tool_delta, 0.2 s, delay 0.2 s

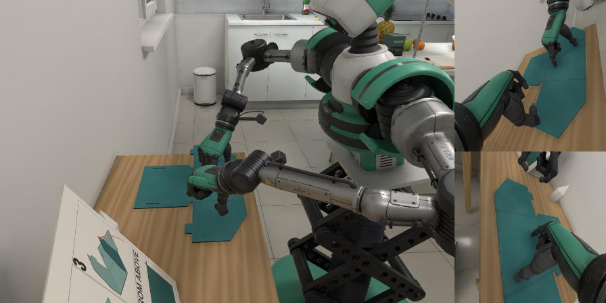R -25 540 852, -1 100 0, -54 -1 -84, 68, tips 15 -12 123, 15 97 126, 6 44 74, -10 40 66, -22 39 60. L -41 484 648, -17 97 19, 63 26 -74, 28, tips 16 -18 106, 16 -77 108, 6 -44 74, -10 -40 66, -21 -39 60. Base. Camera 555, 0 48 88, 100 -1 0

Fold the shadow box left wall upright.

R500500505502500500499t500501500i501499500m500499501r500500500l501500500 L473549540486500499501t500500500i500500500m500500500r500500500l500500500 B500500500
